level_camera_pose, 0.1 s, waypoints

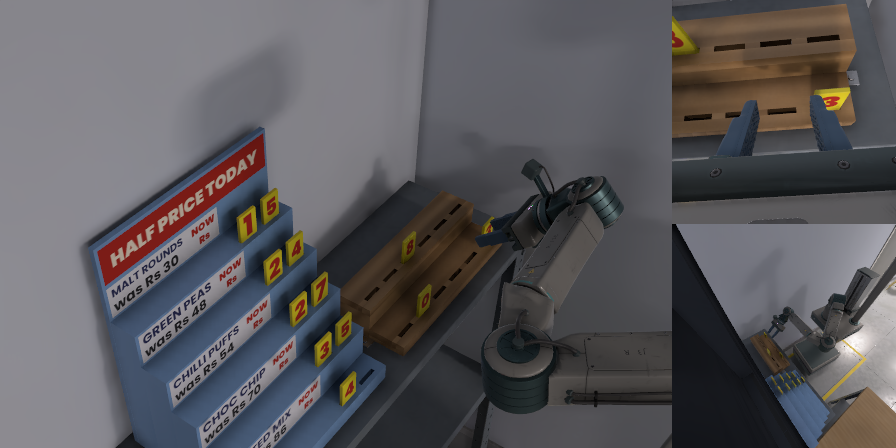R 281 1026 1176, -61 66 44, 59 0 81, 46. Camera 1121, 0 65 76, 100 0 0
R570756544439566544559500581046

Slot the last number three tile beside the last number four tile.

R576758555439566544559500581046
